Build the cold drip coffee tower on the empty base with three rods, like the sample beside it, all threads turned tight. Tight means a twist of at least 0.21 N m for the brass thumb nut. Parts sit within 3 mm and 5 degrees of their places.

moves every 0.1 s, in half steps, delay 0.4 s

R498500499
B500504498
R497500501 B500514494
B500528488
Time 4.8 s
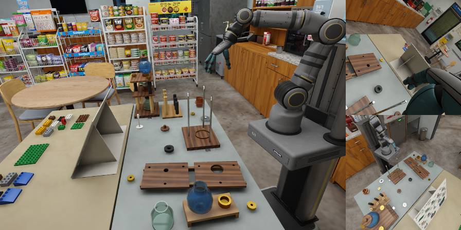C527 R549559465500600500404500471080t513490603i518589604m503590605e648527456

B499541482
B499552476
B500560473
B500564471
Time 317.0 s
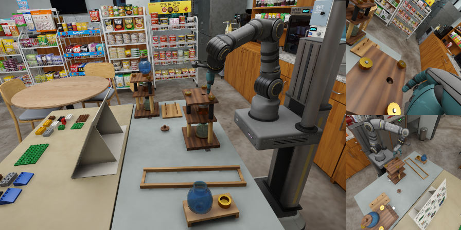C527 R539579453489599502514500599038t513505604i513573605m505537562e602525477

R502574391497456508500
R503580389497456508500
R503582389497456508500
R503584389495456507500
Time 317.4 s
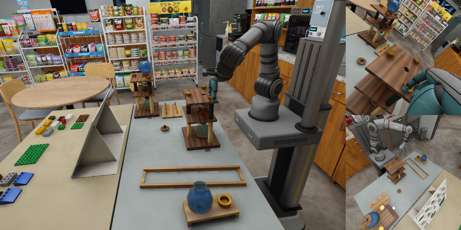C527 R539584437485599499492500600038t513505604i513573605m505537562e598527472

R502584391495456507500
R502584391494456506500
R502584391494456506500
R501584390494454506500
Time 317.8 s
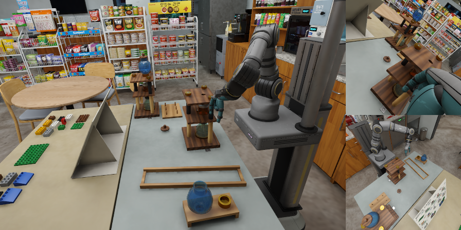C527 R540597418482598495467499595038t513505604i513573605m505537562e593531463

R501582390494454506500
R501582390494456506500
R502582392494456506500
R500578398494458506500e483564445
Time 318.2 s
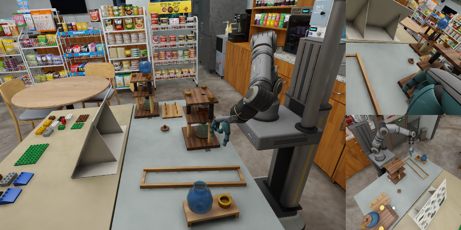C527 R540611400481597488445500584038t513505604i513573605m505537562e588538453

R500568411494462506500
R498556427492470504500
R498540446495478502500
R498528463495484502500
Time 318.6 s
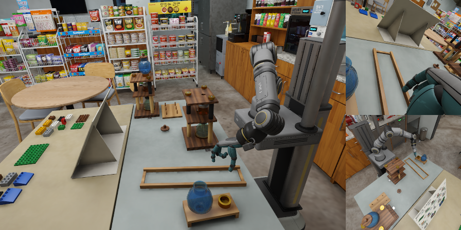C527 R541625381482596480426500567038t513505604i513573605m505537562e586548443

R497514480
hold
hold
R499498502500500500500
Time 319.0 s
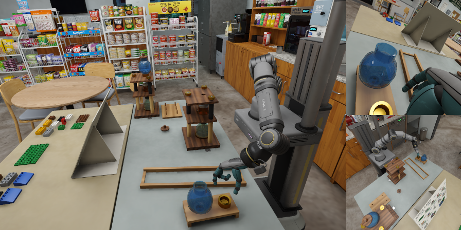C527 R541634369484595475416500554038t513505604i513573605m505537562e585555438

hold
R499500502t500502500i500499500
R499514502
R499534504
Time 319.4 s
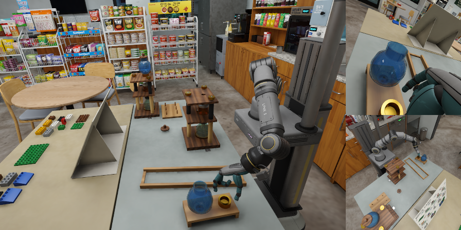C527 R541635367484595474414500552037t513505604i513573605m505537562e585556437

R499546504
R499548504
R499536504
hold
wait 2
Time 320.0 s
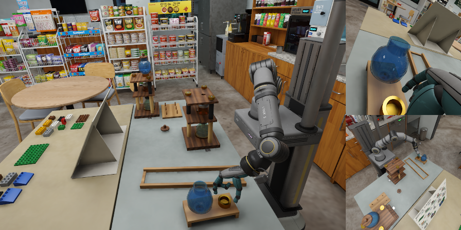C527 R541641367484595474414500552035t513507604i513573605m505537562e584559436

hold
hold
hold
hold
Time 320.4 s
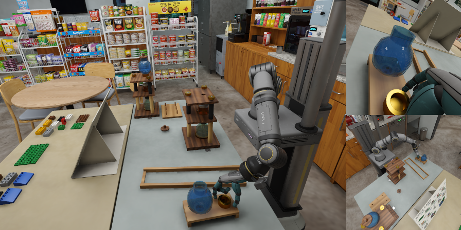C527 R541644368484595474414500552035t513507604i513573605m505537562e584560435

R499498502
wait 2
Rt500504500i500495500
Rt500505500i500494500
Ri500494500
Rt499505500i500495500
Ri500495500
Rt500504500i500495500
Rt500504500i500500501
Rt500502500i500498500
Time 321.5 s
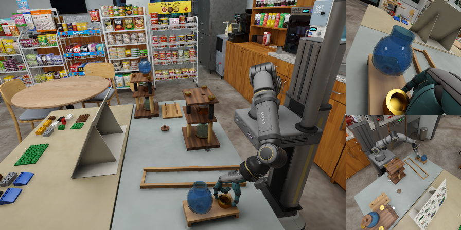C527 R541644368484595474414500552027t513512604i513566605m505537562e584560435

Rt501506499i501494499m500500499
Rt501509499i502489498m500500497
R499492502
R499472502t501511498i501489498m500500497
R499448504m500500497
R499424508500498500500
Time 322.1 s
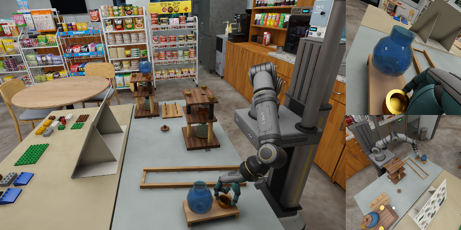C527 R541644368484595474414500552023t513514604i513563605m505537561e584560435

R499414521i501489498m500500497
R498414542500494500500
R496420566500490500500
R493422591500484500500m500500498
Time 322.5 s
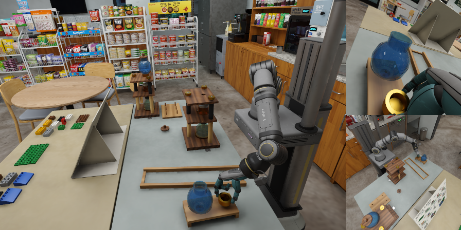C527 R541638368484595474414500552022t513515604i513563605m505537557e585556437

R494422606501482498500e525408604
R494420614501482498500e539412613
R494420619501482498500m500501498
R494420621502480501500
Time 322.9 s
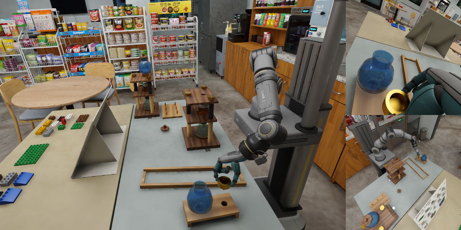C527 R540625377485595473412500547023t513515604i513563605m505537555e587544447

R494420621502480501500
R494420619502480501500
R492420618500480500500
R492420618500480500500
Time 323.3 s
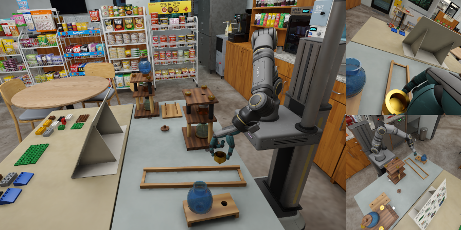C527 R539612395489595471407501537023t513515604i513563605m505538553e595530466

R492420618500480500500
R492420618500482500500
R492418618500480500500
R492420618500480500500
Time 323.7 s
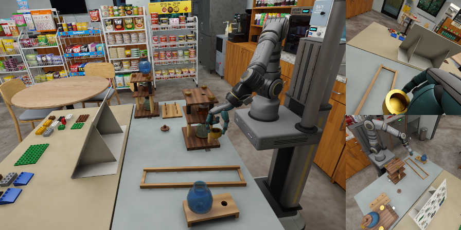C527 R539599414492595470403500526023t513515604i513563605m505538552e613524481

R492422618501478498500
R492426618503480499500
R493434616503480499500e530522566
R494450608502482501500
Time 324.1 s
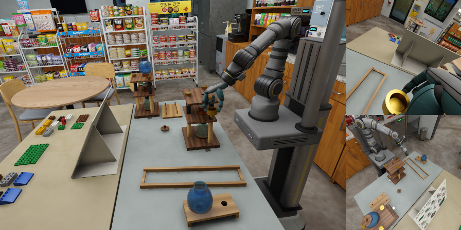C527 R538586434495595469401500516023t513515604i513563605m505538552e628525492

R494470602500482500500
R493498604500482500500
R493518606500482500500
R493532597502484501500
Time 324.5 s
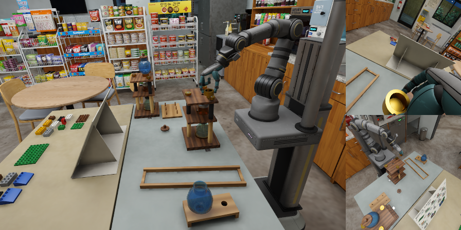C527 R537575452499595469400500505023t513515604i513563605m505538552e634529502

R494534583502486501500
R495530562503490499500
R495522545501492498500
R495512526
